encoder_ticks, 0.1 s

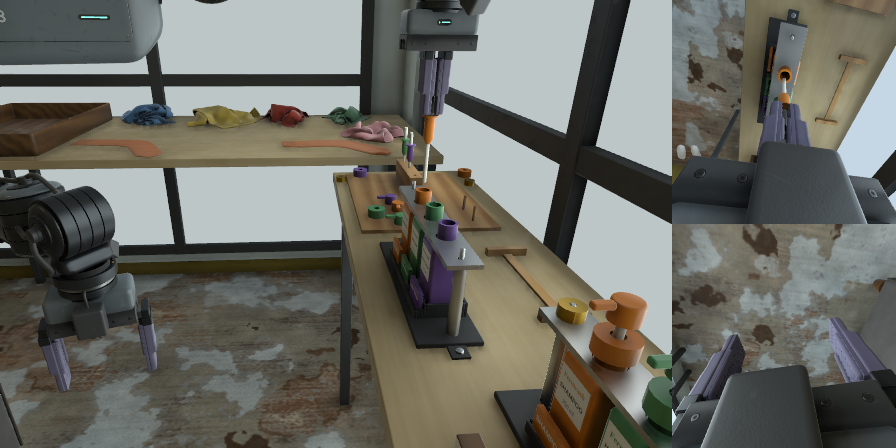R joints 7 -5 -37 90 0 -99 38, 391 24 750, 0 0 -100, 0 -100 0, 94. L joints 122 -9 108 113 66 24 -31, 375 497 1063, 0 0 -100, 29 96 0, 7. Torso joints 421. Base. Camera 938 128 1163, -85 34 -40, 37 93 1
2125,1989,1624,3078,2045,921,2478,94,3438,1943,3279,3336,2797,2326,1695,7,421,0,0,2048

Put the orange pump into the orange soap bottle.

2125,1988,1625,3077,2045,921,2477,94,3434,1944,3282,3337,2794,2317,1694,0,421,0,0,2048
